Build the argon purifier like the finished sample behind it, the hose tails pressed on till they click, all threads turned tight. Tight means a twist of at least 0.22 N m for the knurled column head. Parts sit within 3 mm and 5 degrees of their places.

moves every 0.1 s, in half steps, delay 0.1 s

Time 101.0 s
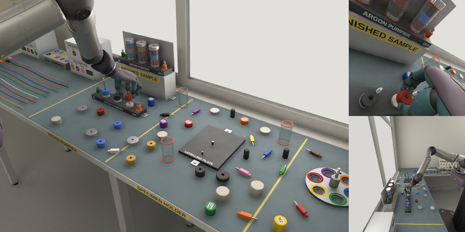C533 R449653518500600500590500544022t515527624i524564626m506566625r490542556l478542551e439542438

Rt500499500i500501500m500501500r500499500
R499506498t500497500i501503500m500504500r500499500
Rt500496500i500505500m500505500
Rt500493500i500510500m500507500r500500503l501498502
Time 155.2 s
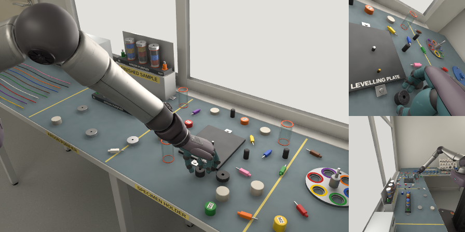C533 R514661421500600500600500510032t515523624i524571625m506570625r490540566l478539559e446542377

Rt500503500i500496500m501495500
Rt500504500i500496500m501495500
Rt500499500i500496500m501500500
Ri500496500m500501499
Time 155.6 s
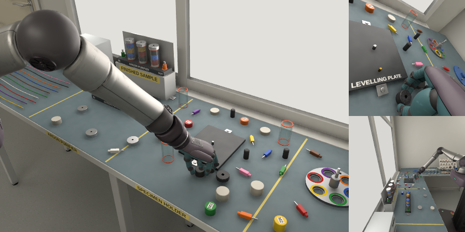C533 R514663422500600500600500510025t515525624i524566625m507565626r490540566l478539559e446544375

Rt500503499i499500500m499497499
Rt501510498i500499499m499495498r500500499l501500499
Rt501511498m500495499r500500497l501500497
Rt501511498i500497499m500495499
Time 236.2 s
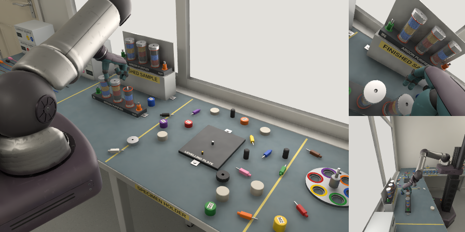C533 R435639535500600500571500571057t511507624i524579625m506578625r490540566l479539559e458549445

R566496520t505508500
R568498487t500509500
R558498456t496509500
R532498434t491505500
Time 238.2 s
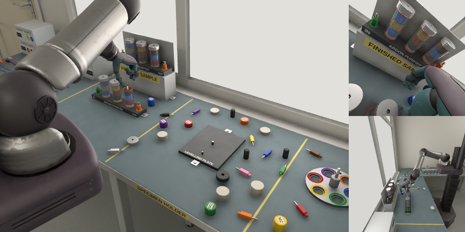C533 R444639529500600501571500570042t511522623i524579625m506578625r490540566l479539559e464544441

R439500539t503492501
R470498561t507496501
R509498569t508501501
R543498552t507506501
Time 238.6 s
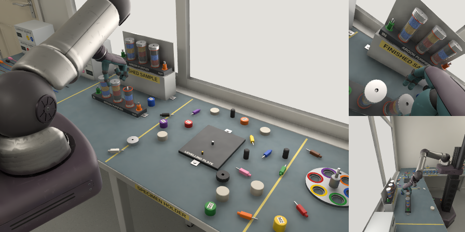C533 R435640535500600500571500571056t511507624i524579625m506578625r490540566l479539559e457549445

R568498524t504507500
R572498485t501508500
R562496451t497507500e560476473
R531498429t492504500e552464471
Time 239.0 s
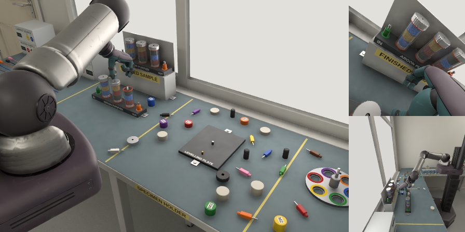C533 R444640539500600500571500570047t524517624i524579625m506578625r490540566l479539559e462549443

R490500421t490499500
R453502437t492494500
R425502464t495492500
R426500487t499491501
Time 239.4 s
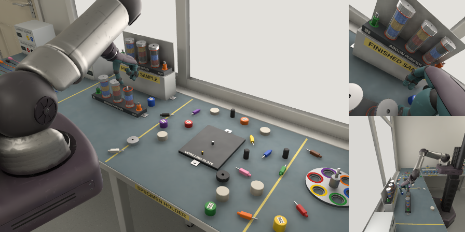C533 R444639529500600501571499570041t511522623i524579625m506578625r490540566l479539559e465544441

R446500498t503492501
R472498500t505496501
Rt504500500
Rt503502500
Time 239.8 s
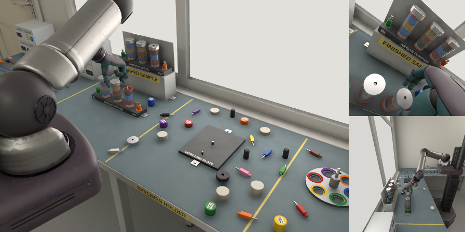C533 R436640529500600500571500570051t513512625i524579625m506578625r490540566l479539559e461545442

hold
R499498498500498500500
R499496498500484500500t500501500
R500496496500470500500
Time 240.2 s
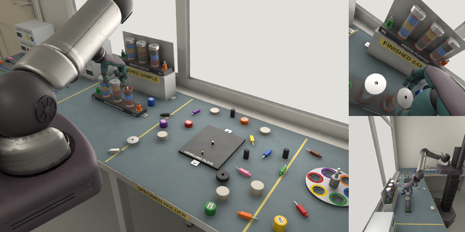C533 R435640529500600500570500572049t515514625i524579625m506578625r490540566l479539559e462545442

R500496496500458500500
R500496496500452500500
R499496498500450500500
R499496498500450500500
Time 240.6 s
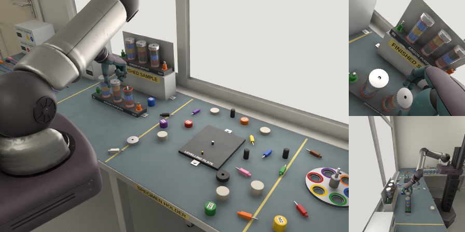C533 R435640528500600500551500586049t515515625i524579625m506578625r490540566l479539559e467543439

R499496498502450499500
R501498497502450499500
R499498498501450502500
R501498497501454502500
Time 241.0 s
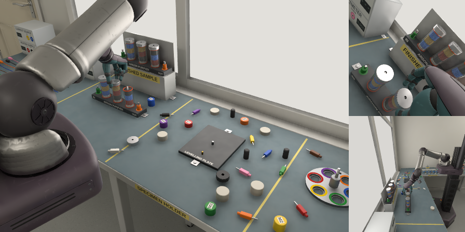C533 R435639529501600500529500596049t515515625i524579625m506578625r490540566l479539559e471542437

R498498497501466502500
hold
hold
Rt500505500i500495500m500495500
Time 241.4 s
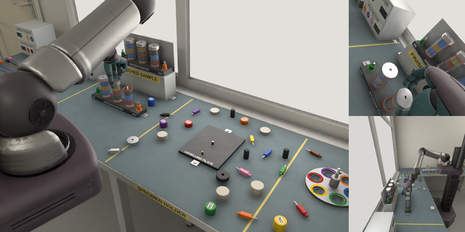C533 R435639528500600500511500599049t515515625i524579625m506578625r490540566l479539559e475543435

hold
Rt500505500i500495500m500495500
Rt500501500i500495500m500495500
Rt500499500i500495500m500495500
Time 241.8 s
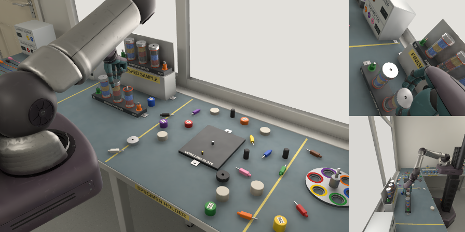C533 R435639528500600500511500599039t515519625i524573625m506573625r490540566l479539559e475543435

Ri500495500m500495500
Rt500508499i499498500m500498499
Rt501520496i498492498m500493497r500500498l500501498
Rt502531491i498487496m499487495r500500497l501500497
Rt503531490i498485495m499485494r500500497l501501497
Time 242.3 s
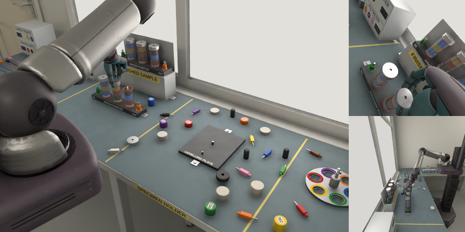C533 R435639528500600500511500599034t515521624i524570625m506570625r490540564l479539558e475543435

Rt503531490i498483495m499484494r500500497l501501498
Rr500500497l500500498
Rr500500497l500500498
Rr500500497l500500498
R501498497500502500500
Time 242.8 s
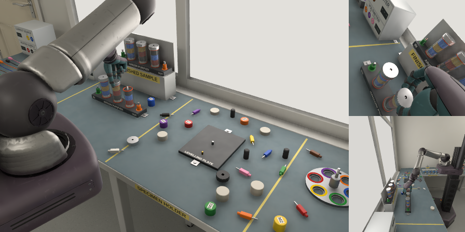C533 R435639528500600500511500599033t514521624i524570625m505569625r490540560l479540554e475543435

R501498497500514500500r500501497l500501498
R501498497500528500500
R501498497500538500500
R501498497500544500500t504531490r500501499l500501499
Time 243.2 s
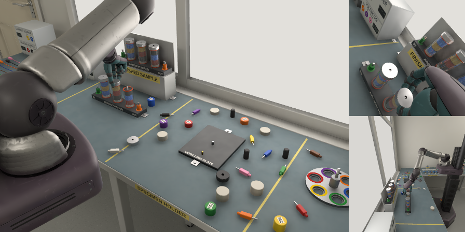C533 R435640528500600500519500598033t514521624i524570625m505569625r490541557l478541552e473542436

R501498497500546500500
R503498496500546500500e469504518
R503498496499546498500t506531490r499501499
R503498496499546498500
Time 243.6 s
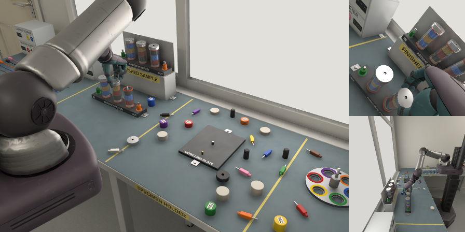C533 R435640528499600500542500591033t512521624i524569625m506569625r490542556l478542551e468542438

R501498497499548498500
R501498497500548500500
R501498497500548500500
R500498496500546500500
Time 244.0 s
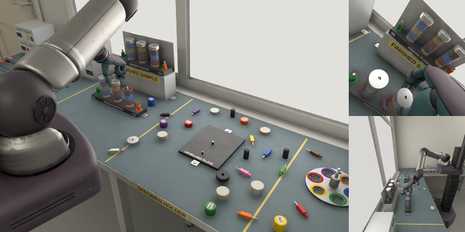C533 R435640528500600500561500579033t514521624i524569625m505569625r490542556l478542551e464543441

R500498496500546500500
R500498496500546500500
R500498496500546500500
R500498496500546500500
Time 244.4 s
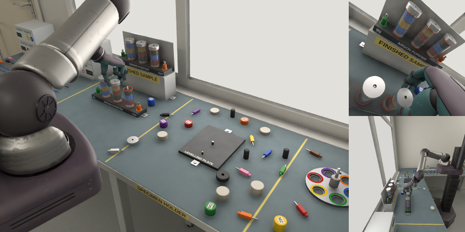C533 R435640528499600500580500559033t513521624i524569625m505569625r490542556l478542551e457546444

R500498496500546500500
R500498496499546498500t508532490r500501500
R500498496499546498500
R502498495499548498500
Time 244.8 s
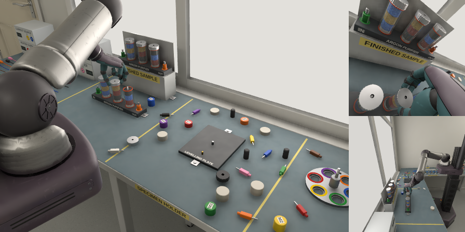C533 R435640528500600500592500538033t512521624i524569625m506569625r490543556l478542551e451550446

R502498495500548500500
R502498495500548500500
R500498496500548500500
R500496496500548500500t512532490
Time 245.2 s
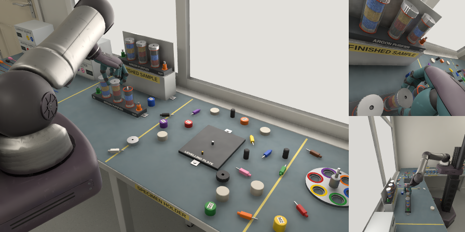C533 R436640528500600500599500514033t510521624i525568625m506569625r490543556l478542551e445555449

R500498496500548500500
R500496496500546500500
R500498496500534500500t515532489
hold
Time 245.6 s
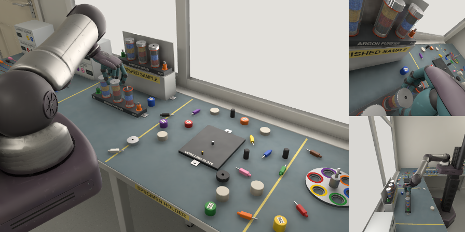C533 R435640528500600500599500490032t509522624i525568625m505569625r490543556l478542551e439561450

Rt517532489i496484495
hold
hold
R501496497t515525493i497487496m500489496
R501494497t505508499i499495499m500496499
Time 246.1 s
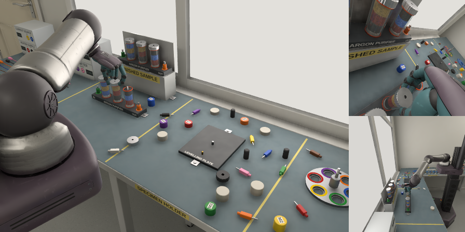C533 R435640528500600500599500485032t508522624i525569625m505569625r490543556l478542551e438562450

Rt500499500i500501500m500501500
Rt500497500i500503500m500503500
Rt501496500i500505500m500505500
Rt505491500i499511500m500511500r500498503l501498502
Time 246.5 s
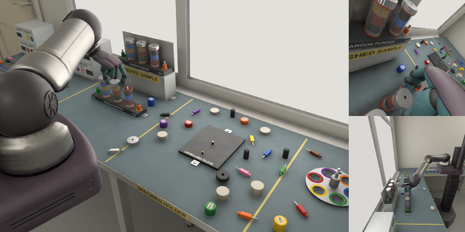C533 R435639528500600500599500484039t508518624i525572625m505572625r490543556l478542551e438562450

Rt506493500i499508500m501508500r500497504l500499503
Rt505497501i499504500r500498506l501498506
Rt503501501
R500488496l500500503
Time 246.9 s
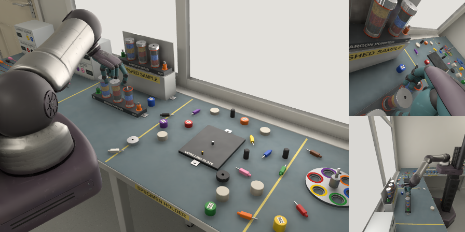C533 R435639528500600500599500484053t514512624i524580625m506580625r490540562l479539557e437562450

R502470495r500500502l500500502
R506446483r500500502
R513424463502498499500r500500502
R523428432500494500500r500500502l501500501
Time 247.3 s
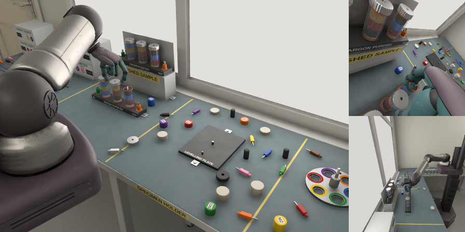C533 R436633526500600500599500484052t514513625i524580625m506580625r490540565l478539559e441556449

R534450401500490500500
R540484376500486500500
R545510364500486500500
R546526362500486500500
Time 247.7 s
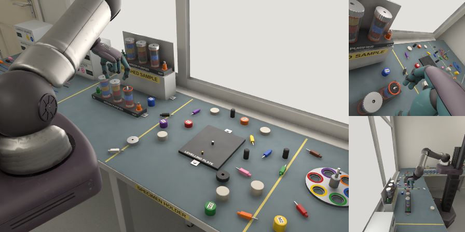C533 R442628510500600501600500490052t514513625i524580625m506580625r490540566l479539559e458540442

R545532360498486501500e589452443
R546534362498486501500
R545534360498486501500
R545538364498484501500
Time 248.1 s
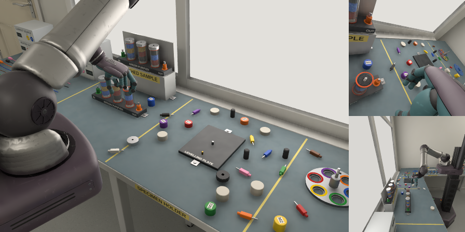C533 R449632492500600501600500497052t514513625i524580625m506580625r490540566l479539559e469534435

R543544365498484501500
R540562379498486501500
R534582401
R522592430500494500500e526548509
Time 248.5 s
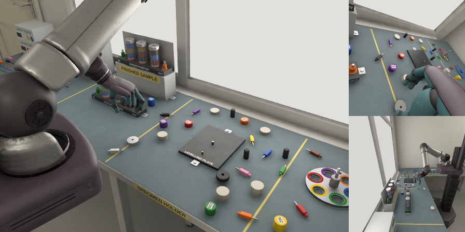C533 R456642470500600501600500506052t514513625i524580625m506580625r490540566l479539559e479530426

R513588458
R505566476
R501538490
hold
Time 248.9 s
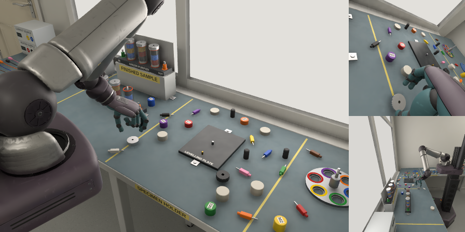C533 R458654465500600501600500507052t514513625i524580625m506580625r490540566l479539559e481538429

hold
hold
hold
R501514490
R503532485
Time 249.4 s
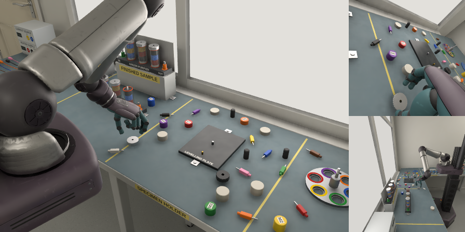C533 R458655465500600501600500507052t514513625i524580625m506580625r490540566l479539559e481538429

R502546483
R502550487t501505500i499495500m500495500
R501536493500500500500
R500522496t500505500i500495500m500495500
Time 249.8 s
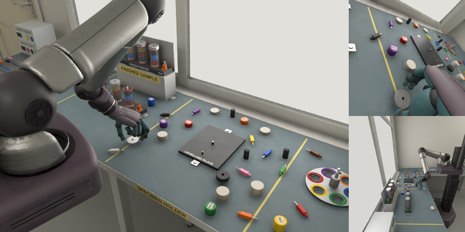C533 R458662463500600500600500507044t515517625i524576625m506576625r490540566l479539559e481544431

Rt500505500i500495500m500495500
Rt500505500i500495500m500495500
R499500498t500499500i500495500m500495500
Rt500503499i500499500m500499500
Rt501510498i500498499m500498499r500500498l500500499
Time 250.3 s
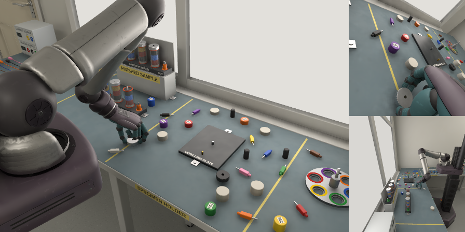C533 R458663463500600500600500507038t515518625i524571625m506571625r490540566l479539559e481544432

Rt501517497i499496499m500496499r500500497l500500497
Rt501516497i499494499m500494498r500500497
Ri499492499m500493498r500500497l501501497
R501490497r500500497
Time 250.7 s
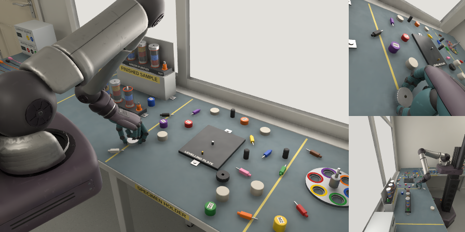C533 R458663463500600500600500507035t515522624i524572625m506572625r490540562l479540556e481545432

R501472497r500500497l501501498
R498442505r500500497l500500498
R496412521
R493400536500490500500r500501497l500500498e498434471
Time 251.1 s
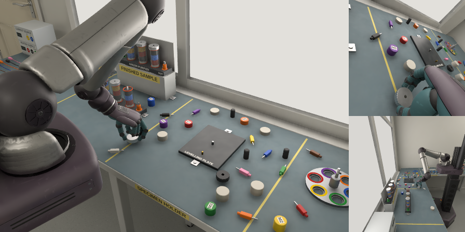C533 R458657464500600500600500507035t515521624i524571626m506572625r490540559l479540554e481539430

R492406551500476500500
R490422560500462500500
R488436573500454500500r500501499l500501499
R485446584500450500500
